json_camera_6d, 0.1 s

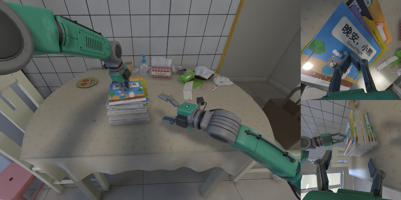R 50 31 499, -71 -20 67, 18 87 45, 92. L -122 -62 645, 14 55 82, 37 -80 47, 0. Base. Camera 401, 0 -79 -61
{"right": {"position": [0.050, 0.031, 0.499], "rotation": [0.680, -0.443, 0.584, 0.181, 0.874, 0.451], "gripper": 0.092}, "left": {"position": [-0.122, -0.062, 0.645], "rotation": [-0.921, -0.236, 0.311, 0.366, -0.801, 0.475], "gripper": 0.000}, "base": [0.000, 0.000, 0.000]}

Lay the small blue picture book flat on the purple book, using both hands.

{"right": {"position": [0.050, 0.031, 0.499], "rotation": [0.679, -0.444, 0.585, 0.183, 0.874, 0.451], "gripper": 0.092}, "left": {"position": [-0.124, -0.072, 0.647], "rotation": [-0.921, -0.241, 0.307, 0.366, -0.808, 0.462], "gripper": 0.000}, "base": [0.000, 0.000, 0.000]}
